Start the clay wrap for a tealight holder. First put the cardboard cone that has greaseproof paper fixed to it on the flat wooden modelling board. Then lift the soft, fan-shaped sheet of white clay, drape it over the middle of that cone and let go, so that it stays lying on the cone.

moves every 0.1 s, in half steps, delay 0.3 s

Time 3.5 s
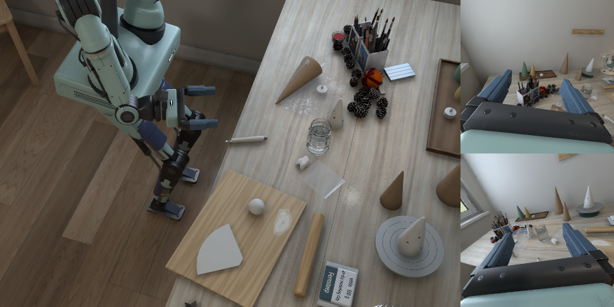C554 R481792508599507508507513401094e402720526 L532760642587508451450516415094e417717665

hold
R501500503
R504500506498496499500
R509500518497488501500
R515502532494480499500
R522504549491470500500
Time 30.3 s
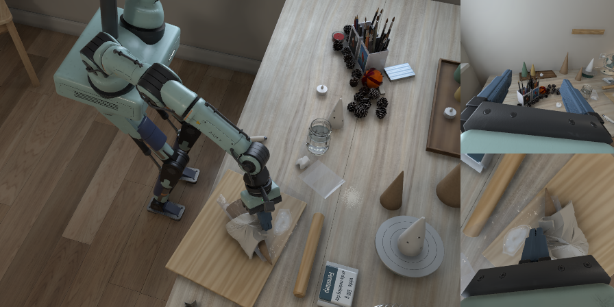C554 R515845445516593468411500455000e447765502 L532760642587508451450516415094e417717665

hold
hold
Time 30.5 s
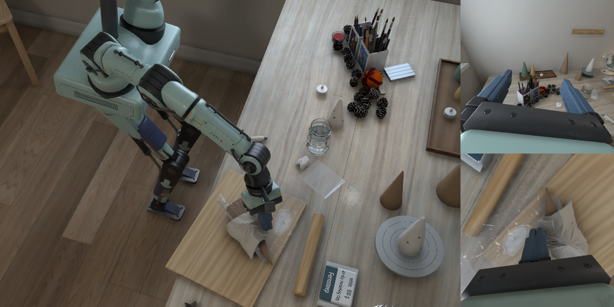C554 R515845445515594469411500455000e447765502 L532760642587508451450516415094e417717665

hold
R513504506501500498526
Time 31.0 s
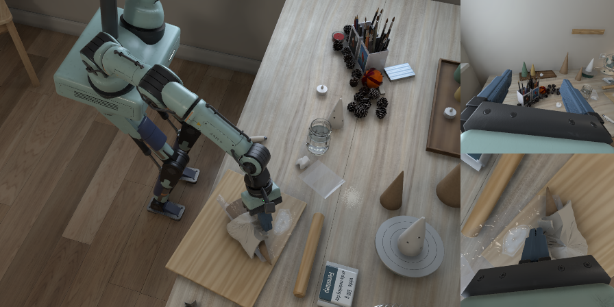C554 R515846445515594469411500455000e447766502 L532760642587508451450516415094e417717665

hold
R502498501
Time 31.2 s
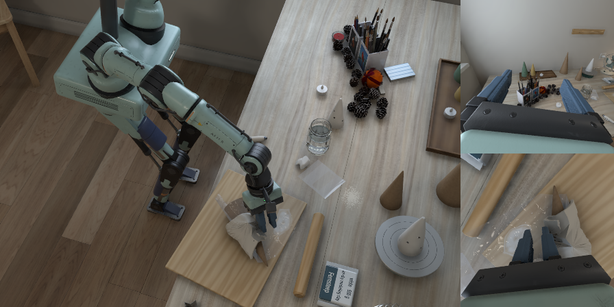C554 R516846446516594469411500455027e448766502 L532760642587508451450516415094e417717665

hold
hold
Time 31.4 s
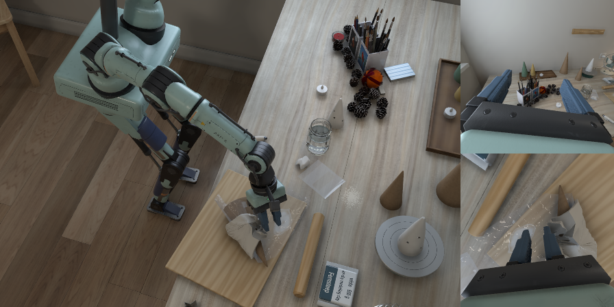C554 R518845446516594469411500455026e449767503 L532760641587508451450516415094e417717665

hold
hold
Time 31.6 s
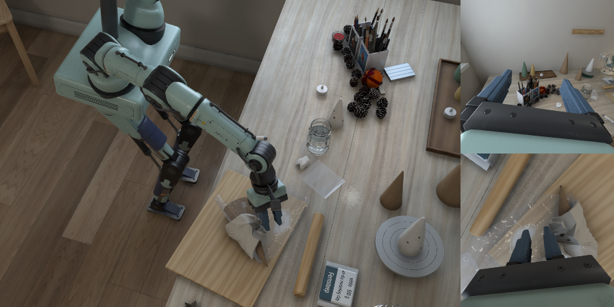C554 R519845446515594469411500455026e450767503 L532760642587508451450516415094e417717665

hold
R504482504498500499500
R511460510495500497505
R514430516491500496500
R513410522487500494514
R506398528484500492500
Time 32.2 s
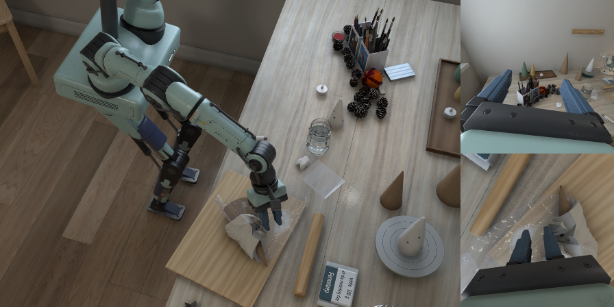C554 R519845446516594469411500455026e449767503 L532760642587508451450516415094e417717665

R495394531480500490512
R486394533479500489500
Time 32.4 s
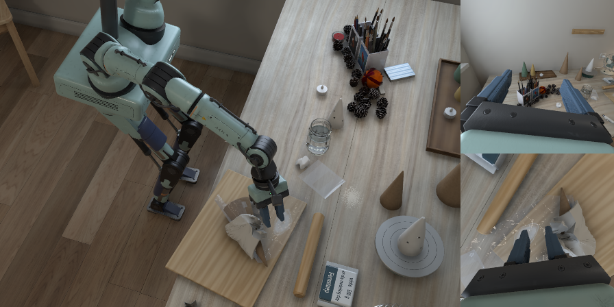C554 R520838448517593466411500455042e449761506 L532760642587508451450516415094e417717665

R478396534477500488506
R478410529480500490500
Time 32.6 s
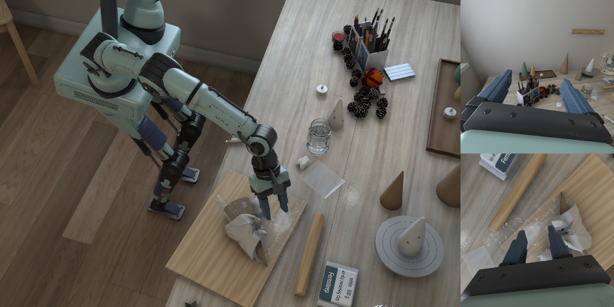C554 R521832450519591463411500455042e448758507 L532760642587508451450516415094e417717665

R481430524484500492500
R488458514
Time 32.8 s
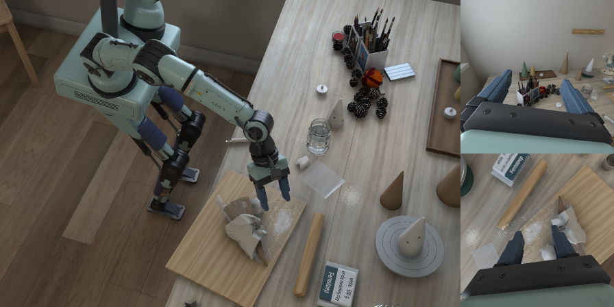C554 R520823452521588458411500455054e444749511 L532760642587508451450516415094e417717665

hold
hold
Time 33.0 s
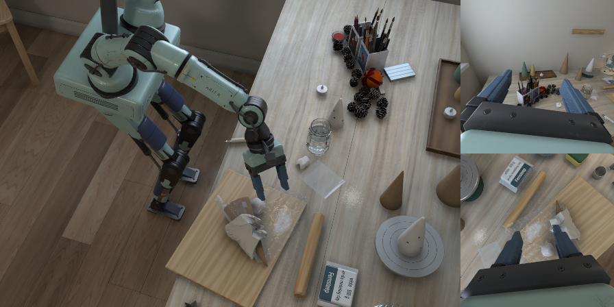C554 R518815455524584452411500455060e440742514 L532760642587508451450516415094e417717665

hold
hold
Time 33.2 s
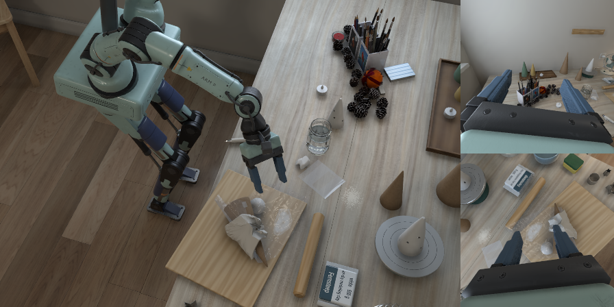C554 R517810457526582449411500455060e437738516 L532760642587508451450516415094e417717665

hold
hold
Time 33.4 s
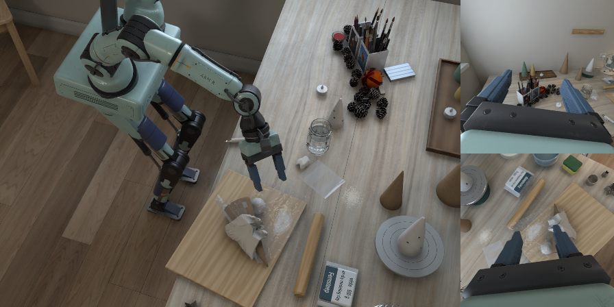C554 R517810457526582449411500455060e437738516 L532760642587508451450516415094e417717665

R500500500
hold
hold
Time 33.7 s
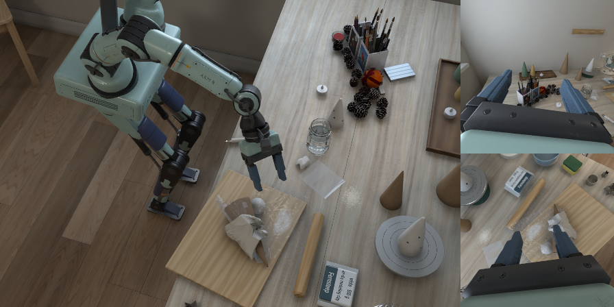C554 R517810457526582449411500455060e437738516 L532760642587508451450516415094e417717665

hold
hold
